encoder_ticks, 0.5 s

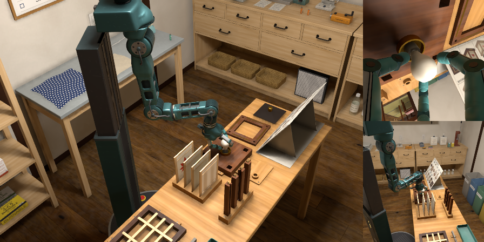R joints 1 -2 100 -4 -103 -20, 434 9 104, 54 15 -83, 78 27 56, 53, tips 0 -35 152, 30 17 153, -30 18 152. Torso joints 841. Base. Camera 342 -1400 1407, -6 77 -63, 100 4 -5
2062,2023,3188,2006,873,1824,53,0,-35,152,30,17,153,-30,18,152,841,0,0,2048

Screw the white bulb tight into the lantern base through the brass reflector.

2163,2132,3058,1979,973,1006,53,0,-34,152,30,17,152,-31,17,152,841,0,0,2048
